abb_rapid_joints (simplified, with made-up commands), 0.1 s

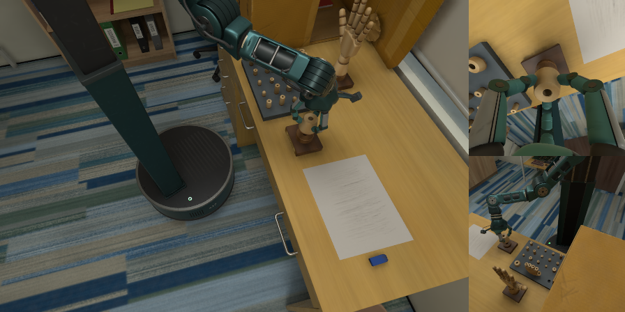R joints 71 38 50 40 -84 93, 313 -454 863, 0 0 -100, -97 -23 0, 40, tips 0 -27 152, 24 14 152, -25 14 152. Torso joints 753. Base. Camera -136 -719 1512, 26 41 -87, 81 -59 -3
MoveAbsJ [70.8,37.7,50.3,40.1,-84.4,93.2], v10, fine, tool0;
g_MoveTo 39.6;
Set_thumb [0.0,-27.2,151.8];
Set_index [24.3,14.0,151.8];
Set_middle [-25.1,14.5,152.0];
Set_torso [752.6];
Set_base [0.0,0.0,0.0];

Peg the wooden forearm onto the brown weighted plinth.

MoveAbsJ [70.7,37.6,49.7,40.1,-83.8,92.9], v30, fine, tool0;
g_MoveTo 24.9;
Set_thumb [0.0,-12.7,146.1];
Set_index [5.5,3.7,143.2];
Set_middle [-6.3,3.2,143.5];
Set_base [0.2,0.0,0.0];
